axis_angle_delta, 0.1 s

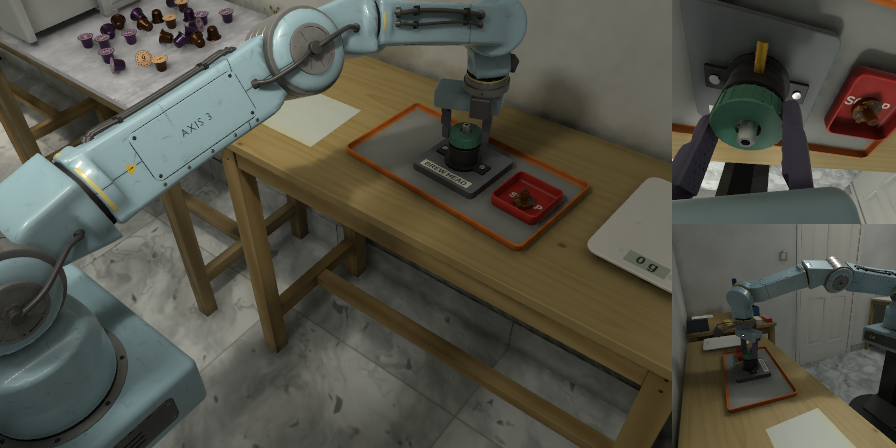R 772 -134 81, 3 0 -100, 33 -94 1, 53. Base. Camera -9 -534 698, 53 50 -68, 65 -76 -6

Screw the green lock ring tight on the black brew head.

position: -1.2 -0.1 -0.2; rotation: 0.03 0.07 -1.00 27.1; gripper: 4.3
base: 0.0 0.0 0.0
